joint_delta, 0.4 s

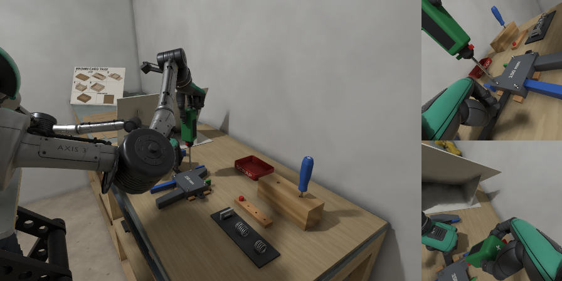R joints 66 8 -50 85 42 -84 20, 547 69 251, 2 0 -100, 82 57 1, 36, tips 16 20 124, 23 71 126, 6 70 125, -10 43 56, -22 42 51. L joints 19 39 -31 102 48 -43 -8, 515 131 43, 22 -16 -96, -76 59 -27, 0, tips 15 -48 122, 24 -51 126, 5 -48 124, -10 -43 56, -22 -42 51. Torso joints 340. Base. Camera 188 -630 508, 50 77 -40, 84 -54 0

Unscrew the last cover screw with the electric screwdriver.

R490501495497495508499485t504540485i498478494m499480493r500499500l501500500 L500499499497500501498500t501487494i497510496m500506497r500500500l501501501
